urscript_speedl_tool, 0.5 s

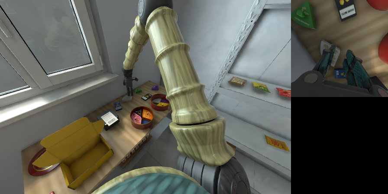R -143 539 738, 1 100 -1, 14 -1 -99, 33. Base. Camera 638, 0 62 78, 100 0 0

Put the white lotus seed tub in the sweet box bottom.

speedl(in_tool([-0.024, -0.048, 0.010, 0.00, 0.00, -0.18]), a=5)
rq_move(179)
set_base([0.000, 0.000, 0.000])
